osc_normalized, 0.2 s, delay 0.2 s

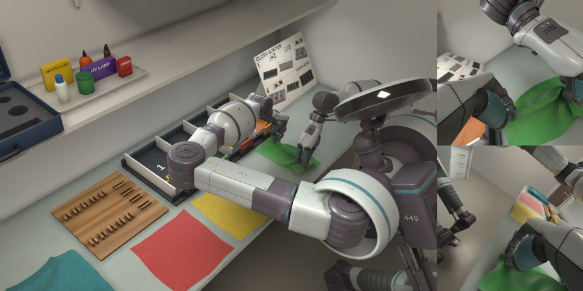R 448 -202 45, 0 1 -100, -4 100 1, 0, tips 25 55 153, 30 76 153, 5 62 155. L 606 -209 70, 0 -3 -100, -3 100 -3, 0, tips 21 -51 152, 29 -67 154, 6 -62 153. Base. Camera -143 965 1131, 53 -57 -63, -72 -69 2

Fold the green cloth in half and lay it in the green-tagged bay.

[-0.001, -0.009, 0.076, 0.000, 0.000, 0.000, 1.00, 0.000, 0.000, 0.000, 0.000, 0.000, 0.000, 0.000, 0.000, 0.000, 0.000, -0.001, 0.058, 0.000, 0.000, 0.000, 1.00, 0.000, 0.000, 0.000, 0.000, 0.000, 0.000, 0.000, 0.000, 0.000, 0.000, 0.000, 0.000]
